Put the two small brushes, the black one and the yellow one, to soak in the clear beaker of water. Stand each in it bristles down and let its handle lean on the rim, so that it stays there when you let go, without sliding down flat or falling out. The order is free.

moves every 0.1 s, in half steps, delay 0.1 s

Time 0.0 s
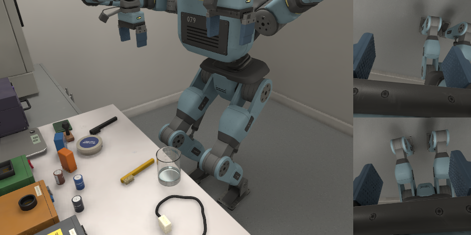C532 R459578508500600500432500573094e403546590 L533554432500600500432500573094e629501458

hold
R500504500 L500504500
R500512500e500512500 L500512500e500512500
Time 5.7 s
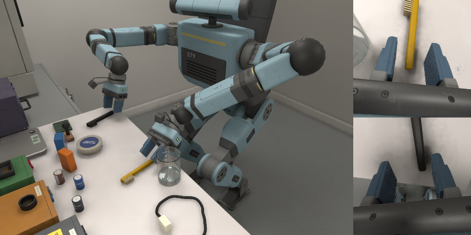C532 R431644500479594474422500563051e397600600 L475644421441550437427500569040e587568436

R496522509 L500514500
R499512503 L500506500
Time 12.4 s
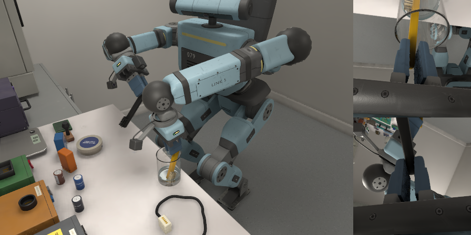C532 R475593434547558433547548574011e430600557 L497623405518597514447497585011e578562440

L500502500500500500513
hold
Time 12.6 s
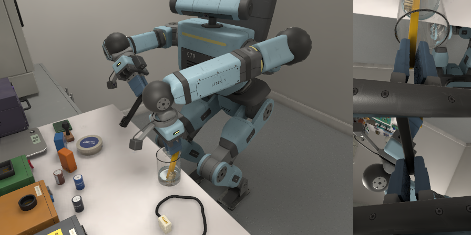C532 R475593434547558433547548574011e430600557 L497623405518597514447498585011e578562440

hold
hold
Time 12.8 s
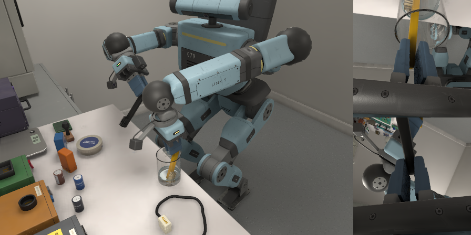C532 R475593434547558433547548574011e430600557 L497623405518597514447498585017e578562440

hold
hold
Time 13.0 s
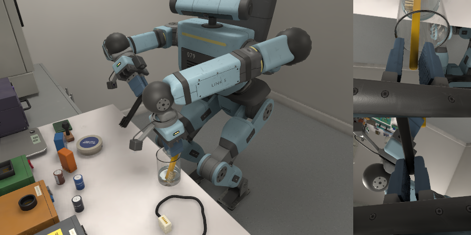C532 R475593434547558433547547574011e430600557 L497623405518597514447498585024e578562440

L498496501
L498492501
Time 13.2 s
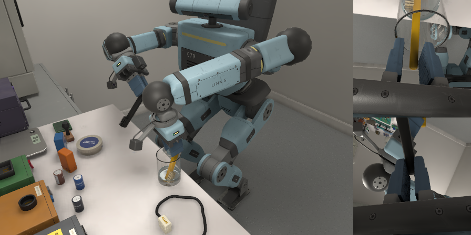C532 R475593434547558433547548574011e430600557 L497623405518597514447498585024e578562440

R503500496500502500500 L499480498
R509500492500504496500 L497462495
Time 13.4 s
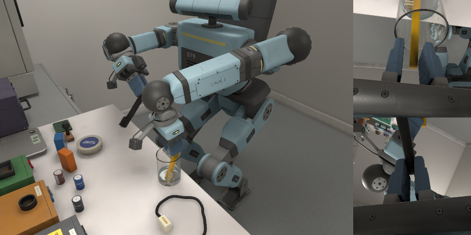C532 R475593434547558433547547574011e430600557 L496622405518597514447498585024e578561440

R521498481497506490500 L505446488
R533498470497510486500 L521434481
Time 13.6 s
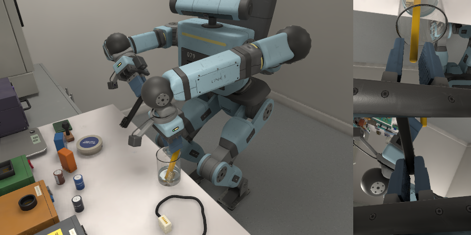C532 R476593433546558433549547574011e431600556 L496618405518597514447497585024e578560441

R546498460495516480500 L544438473500500500540
R554496454495518475500 L564450467500500500540
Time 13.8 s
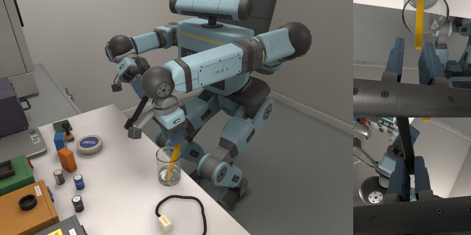C532 R479593430547554430554545571011e434601554 L498611403518597514447498585024e579558442

R556496448494520473500 L573466463500500500540
R556496448494520473500 L578476463500500500540
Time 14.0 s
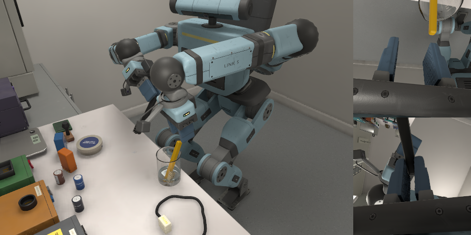C532 R485593425547549426563541567011e438601551 L505605399518597514447498585047e584557442

R552496455493518476500 L574482465499500498528
R545496461495516480500 L564488471
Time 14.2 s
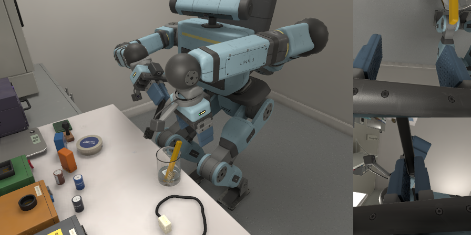C532 R491592419546542422571535561011e444602548 L513602395518597514447497585087e590556442

R533498470496512484500 L548492480
R521500481497508490500 L530494488
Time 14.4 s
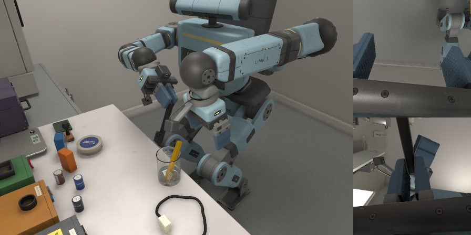C532 R496592415544537418578530556011e448602545 L521601392518597514447498585094e595556441

R509500491499506494500 L514498492
R503498496 L505498497500500500500
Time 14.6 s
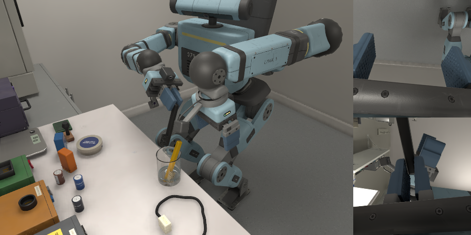C532 R498592413543535417580528553011e451602544 L524601391518597514447498585094e598557442

R502498499500500500500
L500500500
